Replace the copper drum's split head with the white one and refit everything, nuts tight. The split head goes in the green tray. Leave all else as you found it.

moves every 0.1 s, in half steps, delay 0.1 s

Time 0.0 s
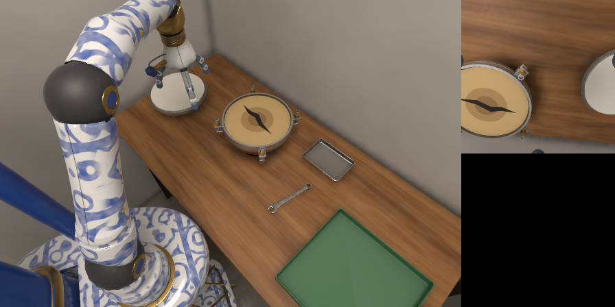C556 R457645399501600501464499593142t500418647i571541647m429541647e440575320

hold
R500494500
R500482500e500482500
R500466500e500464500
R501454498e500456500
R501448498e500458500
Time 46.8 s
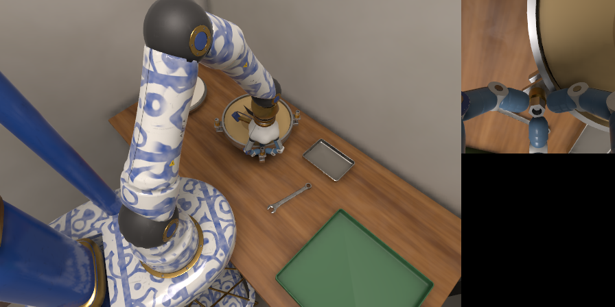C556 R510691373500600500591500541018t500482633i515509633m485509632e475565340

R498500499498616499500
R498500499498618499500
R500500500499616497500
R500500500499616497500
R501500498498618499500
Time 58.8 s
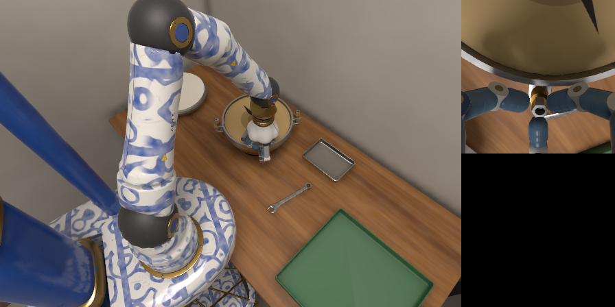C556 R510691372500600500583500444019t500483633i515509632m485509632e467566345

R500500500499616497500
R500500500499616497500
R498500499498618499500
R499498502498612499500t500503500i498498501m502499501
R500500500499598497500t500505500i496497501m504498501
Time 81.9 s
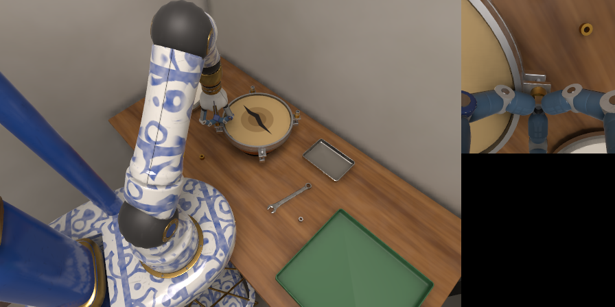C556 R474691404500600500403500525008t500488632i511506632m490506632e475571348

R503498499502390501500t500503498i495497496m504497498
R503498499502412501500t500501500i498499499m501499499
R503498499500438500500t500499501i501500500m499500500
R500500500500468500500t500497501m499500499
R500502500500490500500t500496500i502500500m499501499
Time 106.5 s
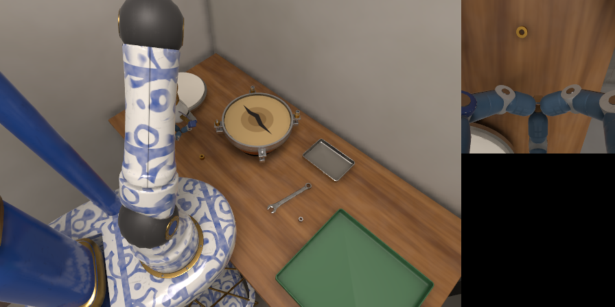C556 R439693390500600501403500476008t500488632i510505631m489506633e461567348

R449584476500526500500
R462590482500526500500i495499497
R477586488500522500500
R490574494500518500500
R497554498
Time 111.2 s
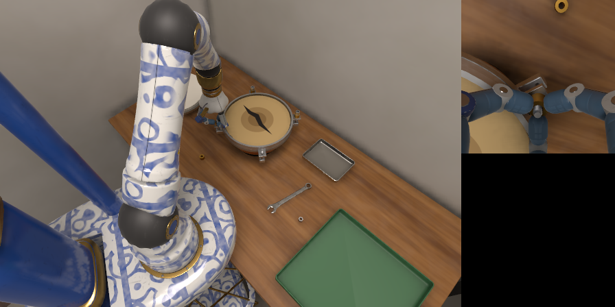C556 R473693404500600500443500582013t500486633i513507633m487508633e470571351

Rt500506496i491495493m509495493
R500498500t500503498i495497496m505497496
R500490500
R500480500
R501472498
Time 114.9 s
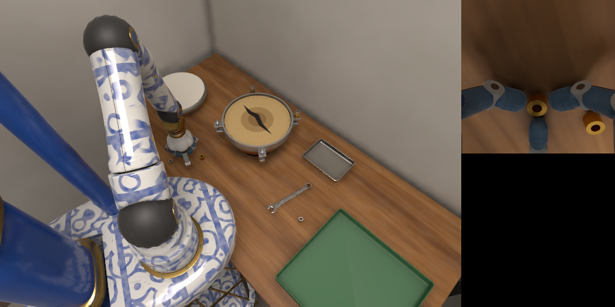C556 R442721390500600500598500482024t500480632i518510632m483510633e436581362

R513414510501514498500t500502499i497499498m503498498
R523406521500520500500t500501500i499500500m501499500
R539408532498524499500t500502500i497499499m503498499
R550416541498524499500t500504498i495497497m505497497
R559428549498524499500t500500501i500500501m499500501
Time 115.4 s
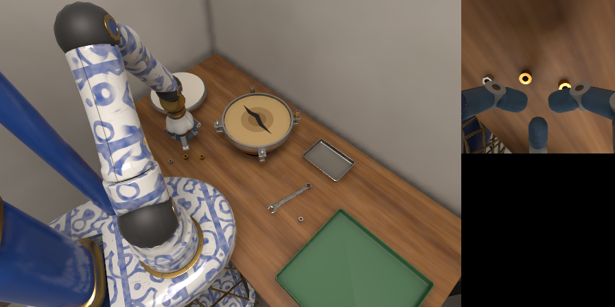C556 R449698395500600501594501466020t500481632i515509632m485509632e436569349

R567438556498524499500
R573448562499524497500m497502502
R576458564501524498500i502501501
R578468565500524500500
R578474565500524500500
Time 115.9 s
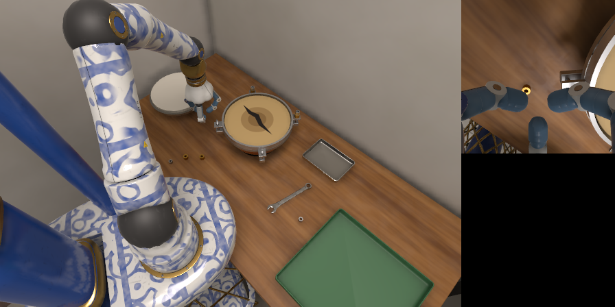C556 R465684409500600501585500447021t500481633i516509633m484509632e441570352

R578480565500524500500
R579484566500522500500
R581490567501522498500
R581498567503524499500
R578506565503524499500
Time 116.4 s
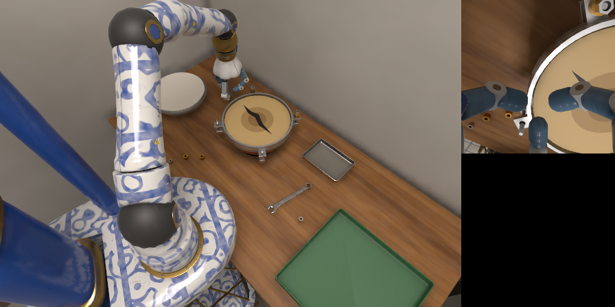C556 R490678429500600499570499428022t500481633i517510633m484509633e454586367

R575512561503522499500
R556522547503518499500
R535528530502512501500
R517520515502506501500
R505508503503502499500
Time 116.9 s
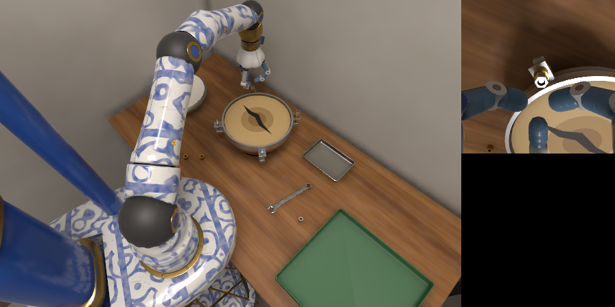C556 R505682441500600499557499418022t500481633i517510633m484509633e466603374

hold
hold
hold
hold
R499498502
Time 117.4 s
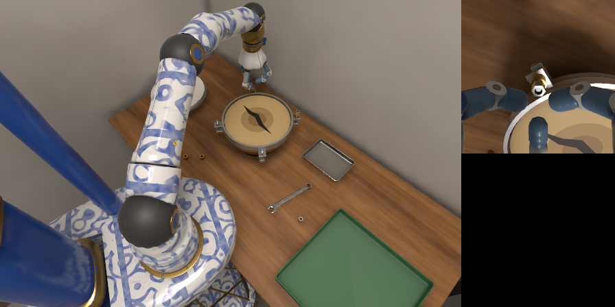C556 R505683442500600500556500417022t500481633i517510633m484509633e465602374

hold
hold
hold
R503516499
R504532500500502500500t500503500i497498500m502499500
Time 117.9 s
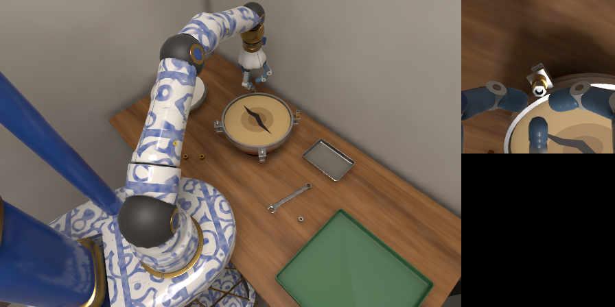C556 R505683442500600501557500418022t500481633i517510633m484509633e465602374

R503534502t500506500i496497500m504497500
R500528500i495497500
Rt500505500i495497500m504497500
R500504500t500504500i495498500m504498500
Rt500499500i495497500m501500500
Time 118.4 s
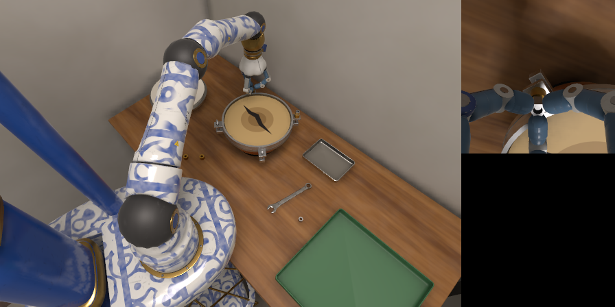C556 R506690442500600500556500417010t500488633i511506633m488507633e466606375

Rt500501499i498499498m503499498
R501502498499492502500t500503497i496497495m505497495
R500500500499450502500t500506496i494496494m508495494
R500500500502406501500t500503498i496497497m505497497
R501498498502386501500t500503498
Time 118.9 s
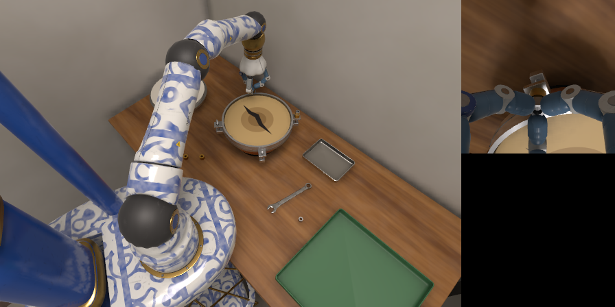C556 R506690442500600500575500434008t500488632i510506632m489506632e467606375

R501498498502382501500t500504498i495497497m506497497
R502498501502382501500i494497495e511494493
R500498500502382501500t500505497m506497496
R503498499502384501500
R503498499502382501500i494497496
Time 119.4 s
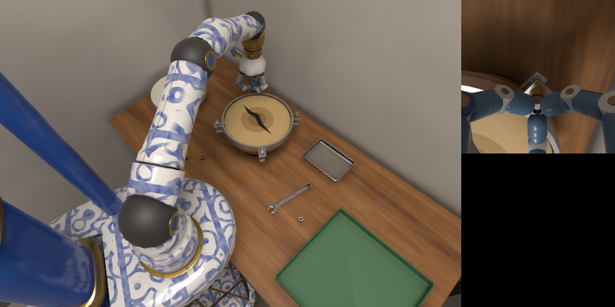C556 R505690442500600500587500549008t500488632i510505632m489506632e472603373

R503498499502382501500
R503498499502382501500
R503498499502382501500
R504498500502384501500
R504498500502382501500
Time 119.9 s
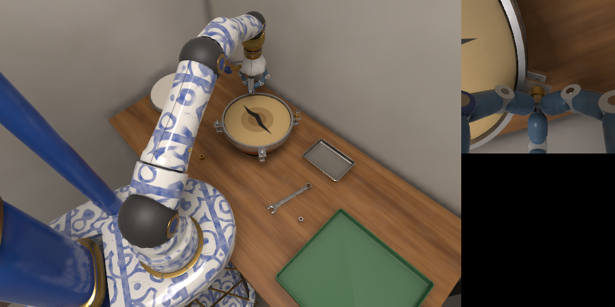C556 R505690442500600500504500600008t500488632i510505632m490506632e476602371

R504498500500382500500
R504500500500384500500
R504500500502384501500
R504500500502382501500
R503500499503382499500
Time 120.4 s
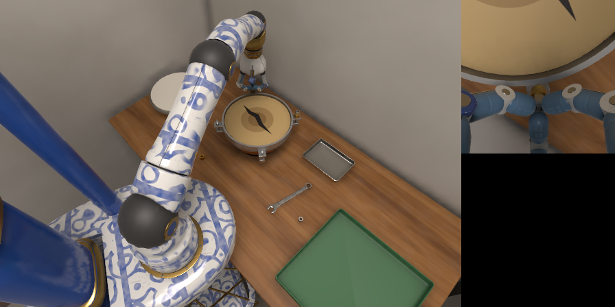C556 R505690442500600500407500536008t500489632i511506633m490506631e483603369

R504498500503384499500
R504498500502388501500t500502498i494496496m503497497
R504500500502406501500t500501500i498498499m501499499e509504496
R503500499500428500500t500499500i501500500m500500499
R503500499500460500500t500498501i502500500m499500500
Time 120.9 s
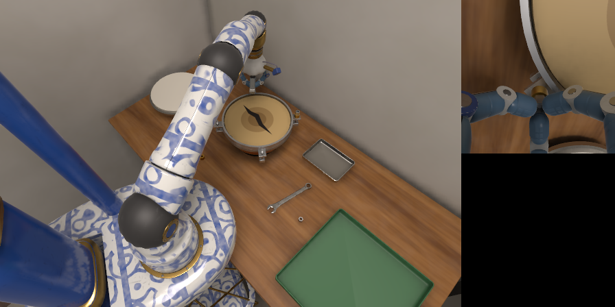C556 R505689442500600500413500451008t500490631i510507633m489507632e486603367

Rt500497500i503501500
Rt500496500i503501500m499501499
Rt500496500i503502500m498501499
R501500498500500500500i502501500
hold
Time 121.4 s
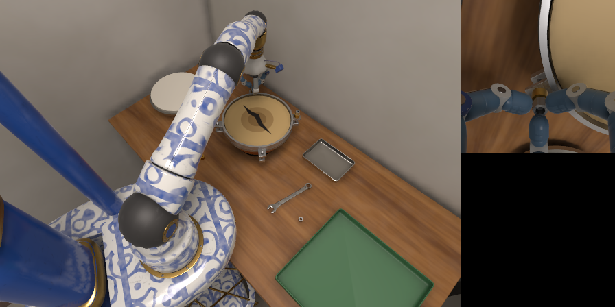C556 R506690442500600500419500441016t500485632i514509633m487509631e487604367

R500498500500526500500t500499500
R497500501498574499500t500499501m499500501
R497500501498608499500t500499501
R500500500498616499500
R500500500500618500500
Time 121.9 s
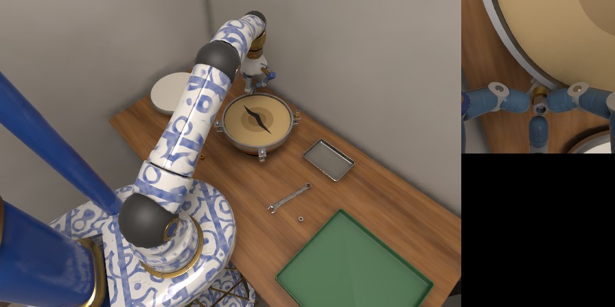C556 R506690442500600500400500496018t500483632i515509633m485509632e485603368

R498500499500616500500
R498500499498618499500
R500500500497618501500
R500500500497616501500
R498500499498616499500
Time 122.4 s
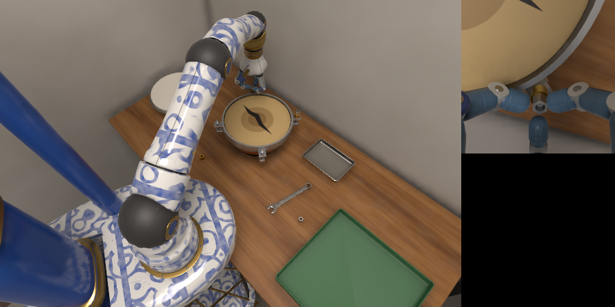C556 R506690442500600500463500593018t500483632i515509633m485509632e479603370

R498500499498618499500
R500500500500618500500
R500500500500616500500
R498500499498618499500e475504511
R500500500498618499500
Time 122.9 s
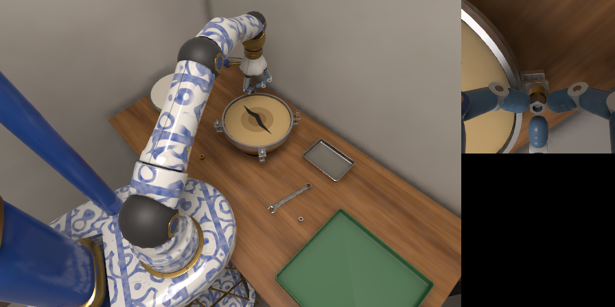C556 R506690442500600500568500573018t500483632i515509633m485509632e474603372

R499500502498616499500
R498500499498616499500
R498502499498618499500
R500502500498618499500
R501500498499618497500
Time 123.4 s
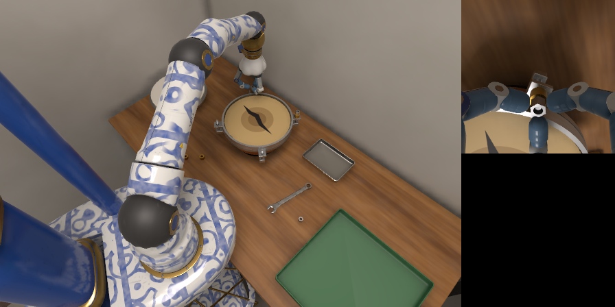C556 R505690442500600500598500481018t500483632i515509633m485509632e470604374

R501500498499616497500
R498500499498618499500
R500500500500608500500t500505500i496497500m504498500
R500500500500590500500e483508506
R498500499498562499500t500505500i496497500m504497500
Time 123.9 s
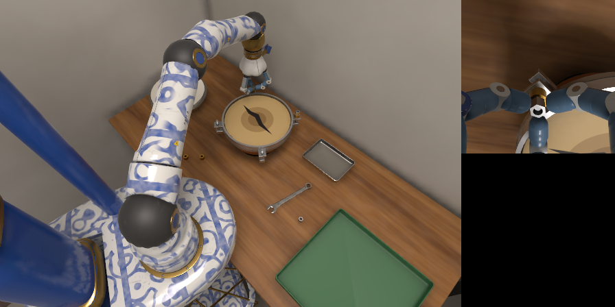C556 R506690442500600501523501403012t500486633i513507633m488508632e465607376

R500500500498528499500t500499500i498499500m504497500
Rt500501499i497499498m501499499
Rt500503498i494497496m504498497
Rt500504497m504498496
hold
R500500500500492500500t500503498
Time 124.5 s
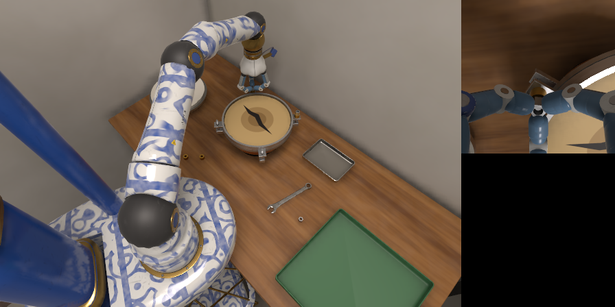C556 R506690442500600500511500401009t500488632i511506633m489507632e464607376

R500498500502450501500
R500498500502404501500
R500498500502386501500
R500498500502384501500i495497496m505497497
R500498500502382501500t500504498i494496496m506497496
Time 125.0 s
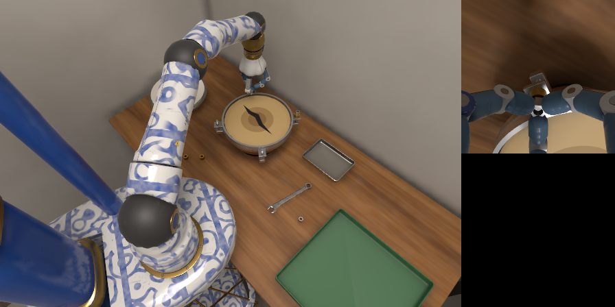C556 R506690442500600500580500440009t500488632i511506632m489507632e467605375

R501496498502384501500
R500496500502384501500i494496496
R500498500502384501500
R501496498502384501500
R501496498502382501500
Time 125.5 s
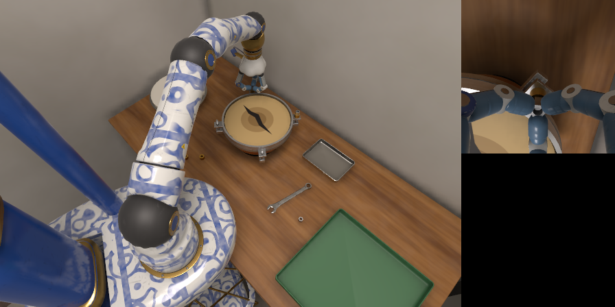C556 R505690442500600500589500546009t500488632i511506632m489506632e472603373

R503496499502382501500
R502496501502384501500
R503496499500384500500
R501496498500384500500
R501496498502382501500
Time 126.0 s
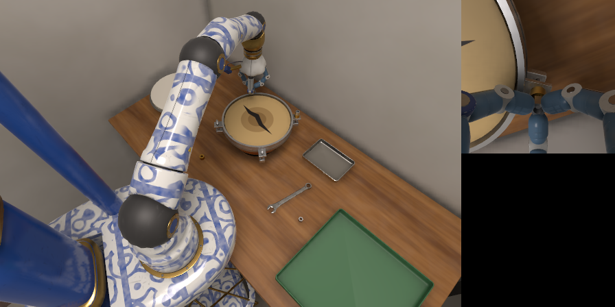C556 R505690442501600500497500600009t500487632i511505633m490506631e477602371

R503498499502382501500e515500495
R503498499502384501500
R503496499500384500500
R503496499500384500500t500504497i492496494m504497497
R501498498502384501500
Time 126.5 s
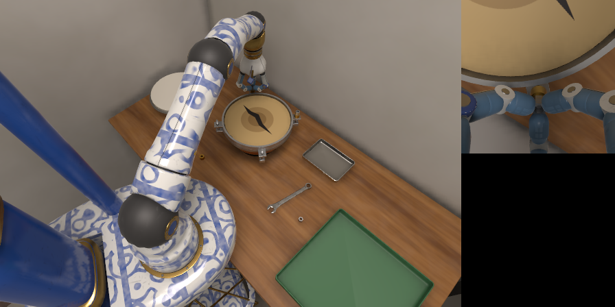C556 R505690442500600500408500540008t500489632i512506633m490507631e482602369

R501500498502384501500
R503500499502384501500t500502499i494497496m504497498
R503500499500400500500t500501500i498499499m502499499
R503500499500422500500t500499500i501500500m500500499
R503502499500456500500t500498500i502500500m499500499
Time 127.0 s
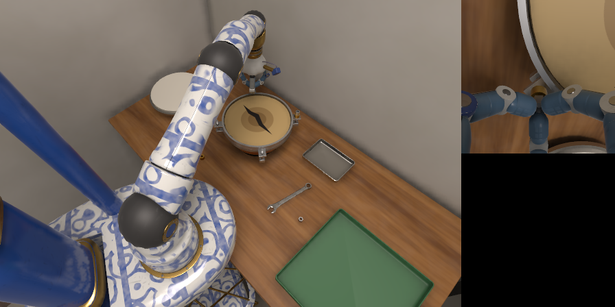C556 R505689442500600500416500446008t500489631i511506632m489507632e487603367

R501502498t500497500i503501500m499501499
Rt500497500i503501500m499501499
Rt500497500i503502501m499501500
Rm499501500
Rm499501500
Ri501500500
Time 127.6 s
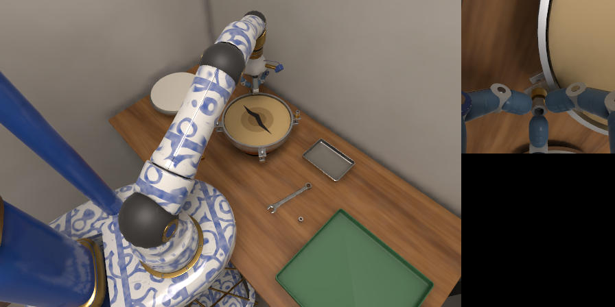C556 R505690442500600500419500441016t500485631i515508633m486509631e487603367

R498500499i501500500
Rt500499501m500500501
Rt500498501i500501500m499500501
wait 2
R500500500500548500500
R500500500500598500500
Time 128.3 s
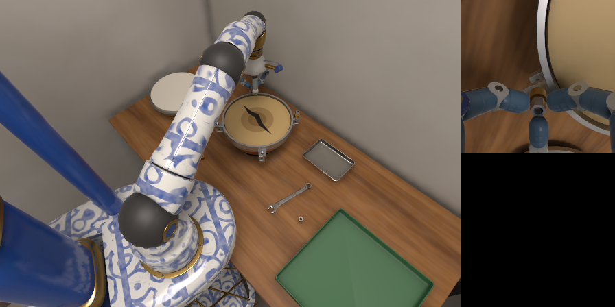C556 R505690442500600500419500441019t500483632i515509633m485509632e487603367

R498500499498616499500
R500500500498618499500
R500500500500616500500
R500500500499616502500
R500500500497618501500
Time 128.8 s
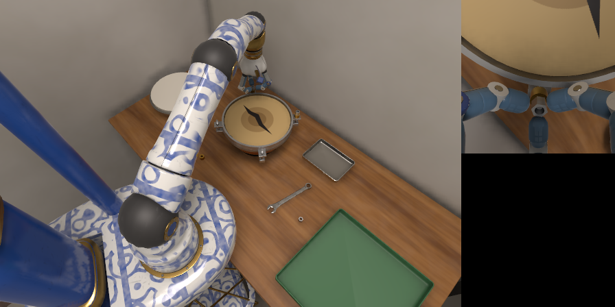C556 R505690442500600501413500550019t500483632i515509633m485509632e482602369

R500500500498618499500e473500510
R498500499498616499500
R498500499497616501500
R500500500498616499500
R500500500498618499500
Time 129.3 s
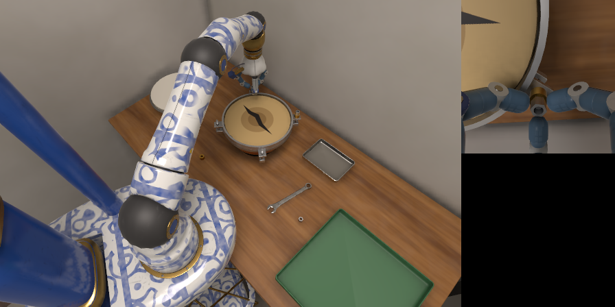C556 R505690442500600500507500600019t500483632i515509633m485509632e476603371

R498500499500618500500
R500502500500616500500
R500500500498618499500
R500500500498618499500
R500500500498618499500
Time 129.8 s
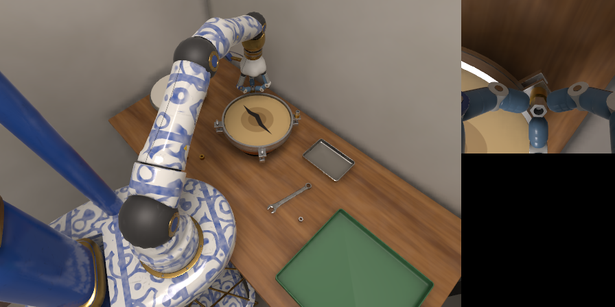C556 R505690442500600500588500547019t500483632i515509633m485509632e472603372

R498500499498616499500
R498500499498616499500
R500500500498618499500e476510509
R500500500498618499500
R498500499498616499500t500503501i497498500m502499501
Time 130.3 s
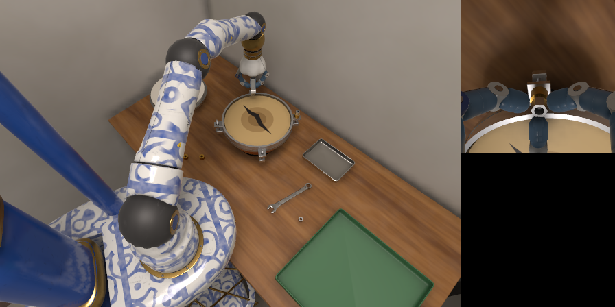C556 R505690442500600500573500432019t500483632i515509633m485509632e466606375

R501502498498600499500t500505501i495497500m504498501
R500500500498580499500t500505500m504497500
R500500500500544500500t500500499i495497500m505497500
R500500500500514500500t500499499i500500499m505497499
Rt500501499i498499498m501499499
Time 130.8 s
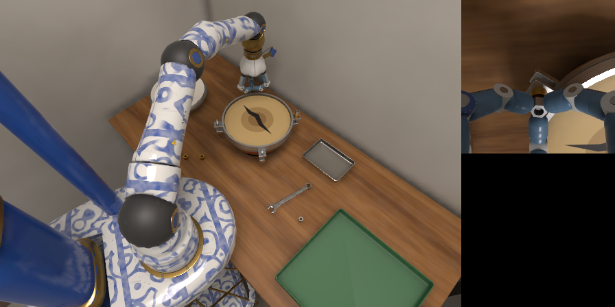C556 R505690442499600500512500401011t500486633i512507634m489507633e464607376

Rt500504498i495498496m503498496
R500500500500492500500m503498497
R500498500500450500500i494497497m504498497
R500498500502406501500t500503498i494497496
R500498500502386501500t500504498i494496496m505497496
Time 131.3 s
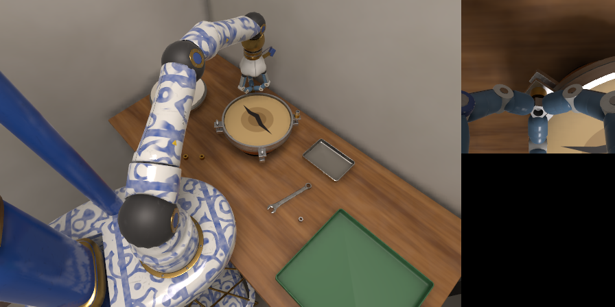C556 R506690442500600500527500404009t500487632i511507633m489506632e465607376

R500496500502382501500i493496495m506497496
R500496500502382501500t500505498i493495495m507496496
R500496500502384501500m507496495
R500496500502384501500t500505497
R500496500502384501500
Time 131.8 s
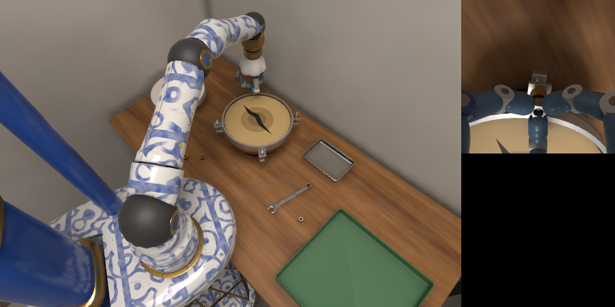C556 R505690442500600500598500482009t500488632i511506633m489506633e469604374

R500496500502382501500i493495495
R500496500502382501500e512496496
R501496498502382501500
R501496498502382501500
R500496500502384501500
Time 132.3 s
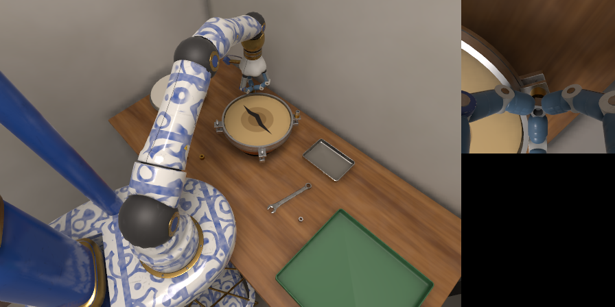C556 R505690442500600500559500581008t500488632i511506633m489506633e473603372

R500496500500384500500
R501496498500384500500
R501496498502382501500
R501496498502382501500
R501494498502382501500i492496494m507497496
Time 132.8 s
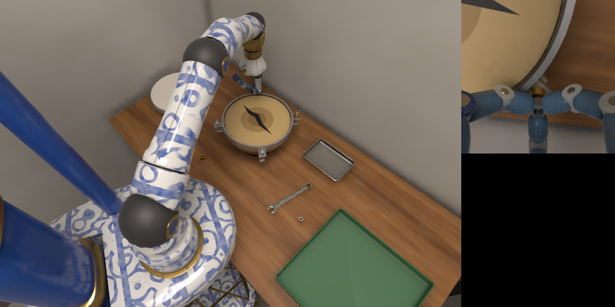C556 R505690442500600500453500588008t500488632i511506633m489506632e479602370

R501494498500384500500
R501496498502382501500
R501496498502384501500
R501494498502386501500t500503497i494496495m506497496
R501494498503400499500t500501500i498499499m502499499
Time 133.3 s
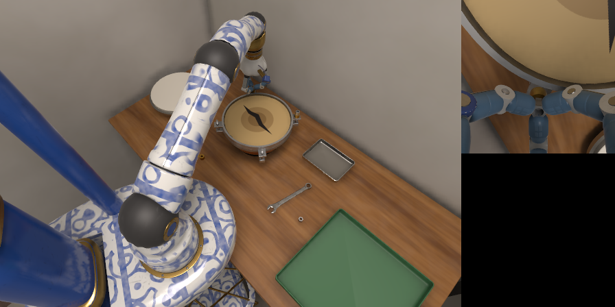C556 R505690442500600500400500496009t500488632i510507633m489507633e485603368

R501494498503422499500t500499500i501500500m500500499
R501496498500456500500t500499500m499501500
R501498498t500498500i502501500m499501499
R501500498500498500500t500497500i502501500m499501499
Rt500496500i504502500m498502499
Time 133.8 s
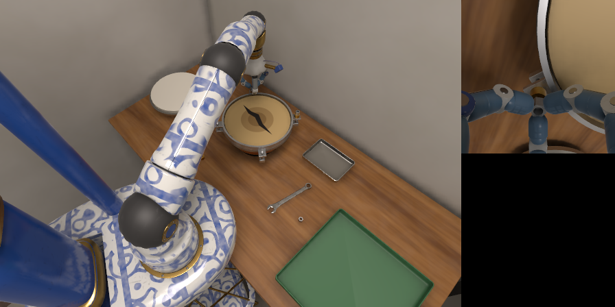C556 R505690442500600500420500440013t500486633i512508634m486508634e487603367

hold
hold
R500500500500550500500
R498500499498600499500i500500499m500499500
R497498501497616501500i500499499e473496510
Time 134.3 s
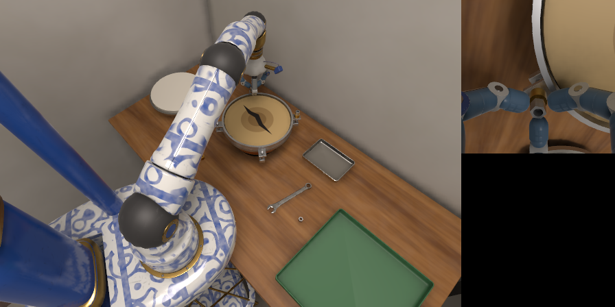C556 R506690442500600500411500454020t500483633i515510634m485510633e487603367

R499498502500616500500
R499500502498616499500
R500500500497616501500
R500500500498616499500
R500500500498618499500
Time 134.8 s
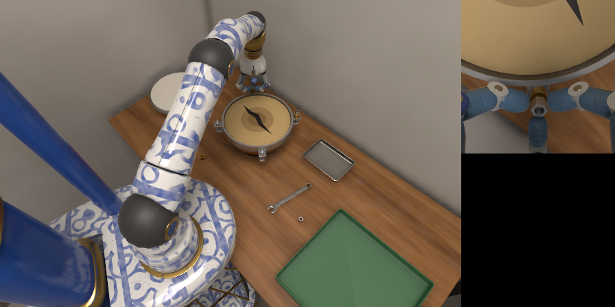C556 R505690442500600500419500559019t500483633i515509633m485509633e481602369

R498500499498618499500
R500500500498616499500
R500500500500618500500
R500500500500618500500
R498500499498616499500
